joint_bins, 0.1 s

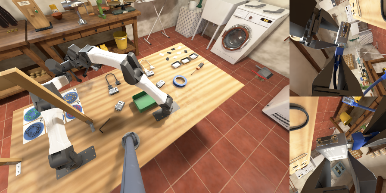R joints 39 51 40 56 147 83, 581 -26 157, 76 -46 -46, 64 61 46, 44. L joints 9 67 54 -59 16 84, 602 41 164, 9 -99 13, 56 -5 -83, 14. Camera -100 -34 630, 46 -26 -85, -49 -87 0

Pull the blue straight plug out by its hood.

128 128 128 127 128 128 134 128 128 128 128 128 128 31
